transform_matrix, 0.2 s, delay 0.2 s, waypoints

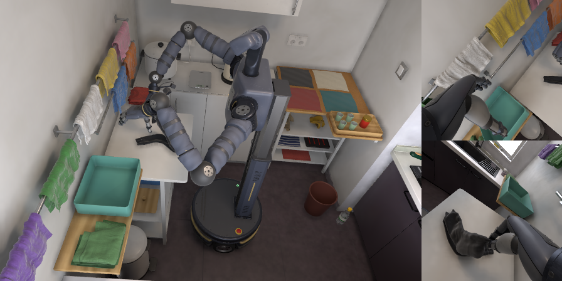R 518 -64 177, 0 0 -100, 7 100 0, 0, tips 12 42 126, 16 54 126, 6 45 63, -10 43 56, -22 42 51. L 525 279 443, 8 -2 -100, -94 32 -8, 96, tips 15 12 123, 21 -106 124, 4 -106 125, -13 -107 122, -28 -103 103. Base. Camera 257 1202 1370, -4 -69 -73, -99 -4 9
right matrix: -0.998 0.066 0.000 0.518 0.066 0.998 -0.002 -0.064 0.000 -0.002 -1.000 0.177; gripper: 0.000; thumb: 0.012 0.042 0.126; index: 0.016 0.054 0.126; middle: 0.006 0.045 0.063; ring: -0.010 0.043 0.056; little: -0.022 0.042 0.051
left matrix: -0.324 -0.942 0.081 0.525 -0.946 0.323 -0.024 0.279 -0.004 -0.085 -0.996 0.443; gripper: 0.096; thumb: 0.015 0.012 0.123; index: 0.021 -0.106 0.124; middle: 0.004 -0.106 0.125; ring: -0.013 -0.107 0.122; little: -0.028 -0.103 0.103
base: 0.000 0.000 0.000

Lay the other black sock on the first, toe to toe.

right matrix: -0.998 0.065 -0.003 0.527 0.065 0.998 -0.007 -0.070 0.003 -0.007 -1.000 0.162; gripper: 0.001; thumb: 0.018 0.073 0.112; index: 0.022 0.023 0.111; ring: -0.010 0.043 0.055
left matrix: -0.331 -0.939 0.090 0.525 -0.944 0.330 -0.028 0.279 -0.003 -0.094 -0.996 0.442; index: 0.021 -0.105 0.124; little: -0.028 -0.104 0.102
